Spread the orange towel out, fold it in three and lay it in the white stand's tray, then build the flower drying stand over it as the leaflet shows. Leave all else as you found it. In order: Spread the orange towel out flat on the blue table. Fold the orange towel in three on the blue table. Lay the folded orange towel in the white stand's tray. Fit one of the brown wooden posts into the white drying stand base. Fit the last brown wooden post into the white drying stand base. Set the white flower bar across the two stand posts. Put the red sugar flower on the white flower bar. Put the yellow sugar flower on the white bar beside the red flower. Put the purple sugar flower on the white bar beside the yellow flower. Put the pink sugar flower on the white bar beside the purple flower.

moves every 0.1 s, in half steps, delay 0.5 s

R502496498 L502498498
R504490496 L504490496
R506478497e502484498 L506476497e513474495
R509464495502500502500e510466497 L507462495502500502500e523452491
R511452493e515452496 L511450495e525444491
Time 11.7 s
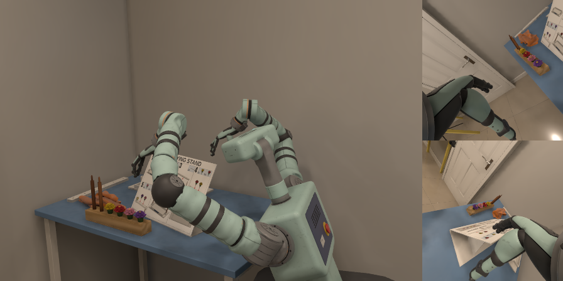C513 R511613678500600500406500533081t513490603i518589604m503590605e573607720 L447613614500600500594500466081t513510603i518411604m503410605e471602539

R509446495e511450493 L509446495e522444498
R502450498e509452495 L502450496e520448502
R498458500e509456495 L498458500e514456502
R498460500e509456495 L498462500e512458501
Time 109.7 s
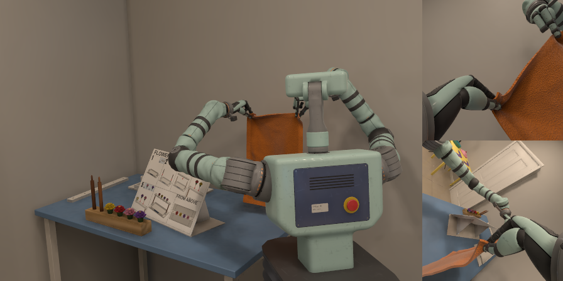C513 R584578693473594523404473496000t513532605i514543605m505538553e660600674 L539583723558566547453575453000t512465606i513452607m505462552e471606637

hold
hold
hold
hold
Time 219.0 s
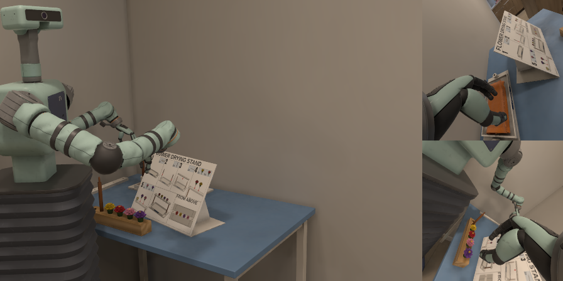C513 R437616646481596519445473579015t513520604i513559605m506536562e425584557 L394628786499600501401499515036t513485604i520436605m506436605e319602745

L484506426498536500500e481500486
L484506426498536500500e483498486
L484506426498536500500e485500486
L484508428498536500500e487500487
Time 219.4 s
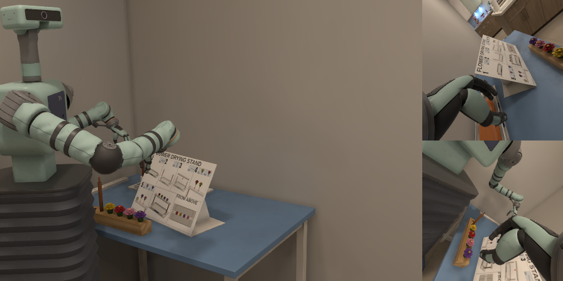C513 R437616646481596519445473579015t513520604i513559605m506536562e425584557 L391627770500600501409500541036t513485604i520436605m506436605e313602742

L484508428498536500500e489500489
L484506426498536500500e491500491
L484508426498536500500e491502491
L484508426498536500500e495502491
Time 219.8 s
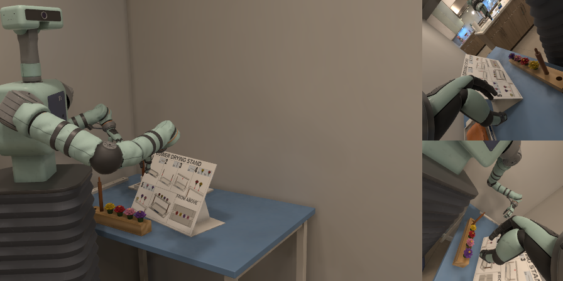C513 R437616646481596519445473579015t513520604i513559605m506536562e425584557 L387629753500600501423499564036t513485604i520436605m506436605e309602738

L484506426498536500500e497502494
L484506426498536500500e499504494
L486506428498534500500e502506496
L486506432498534500500e504506498
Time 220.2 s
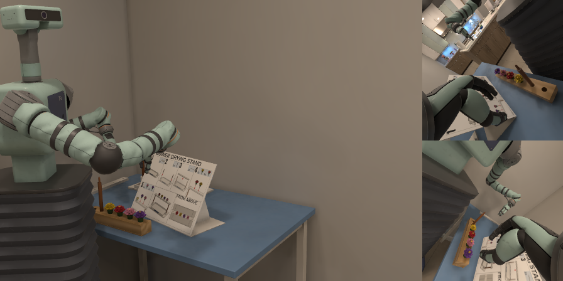C513 R437616646481596519445473579015t513520604i513559605m506536562e425584558 L384631738500600501444499583036t513485604i520436605m506436605e306602736

L485506436498532500500e506508499
L489502451500524500500
L494500467500514500500
L496500483498506500500
